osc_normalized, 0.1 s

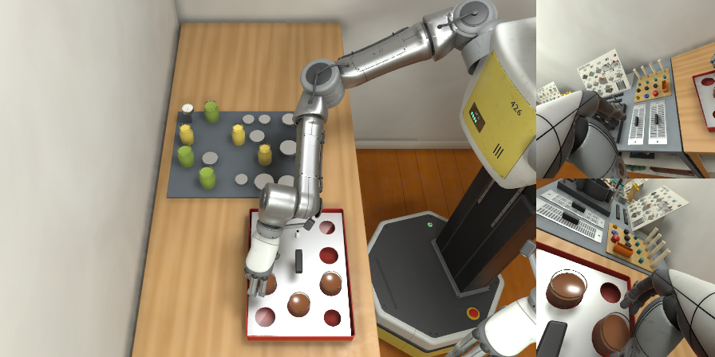R 701 121 78, 0 0 -100, 61 79 0, 63, tips 12 11 134, 26 90 136, 7 90 135, -11 45 68. L 384 450 361, 0 0 -100, -95 -30 0, 104, tips 9 10 133, 25 -112 135, 6 -113 135, -11 -113 131. Base. Camera 809 595 1268, -13 -54 -83, -97 24 0

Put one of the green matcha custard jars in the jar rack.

[0.025, -0.097, 0.056, 0.001, -0.001, -0.013, -0.21, 0.000, 0.000, 0.000, 0.000, 0.000, 0.000, 0.000, 0.000, 0.000, 0.000, 0.000, 0.000, 0.000, 0.000, 0.000, 0.000, 0.000, 0.000, -1.00, 0.000, 0.000, 0.000, 0.000, 0.000, 0.000, 0.000, 0.000, 0.000, 0.000, 0.000, 0.000, 0.000, 0.000, 0.000]
